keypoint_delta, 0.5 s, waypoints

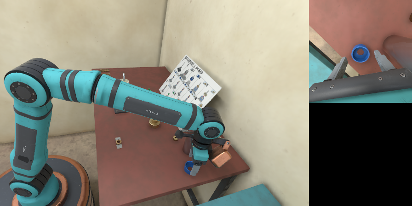R 219 581 412, 0 100 0, 11 0 99, 75. Camera 624, 6 58 81, 99 -11 0

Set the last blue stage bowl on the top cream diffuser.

R500521500
